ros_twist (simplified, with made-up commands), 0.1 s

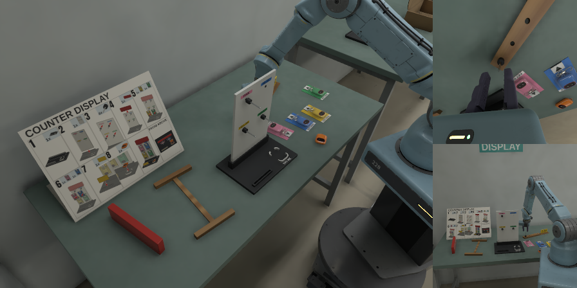R 327 -501 80, -2 -17 -99, -100 9 0, 26. Base. Camera 897 359 850, -29 -65 -70, -91 41 0

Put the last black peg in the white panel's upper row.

twist: {linear: {x: 0.000, y: 0.000, z: -0.041}, angular: {x: 0.00, y: 0.00, z: 0.00}}
gripper: {position: 0.026}
cmd_vel: {linear: {x: 0.000, y: 0.000}, angular: {z: 0.00}}
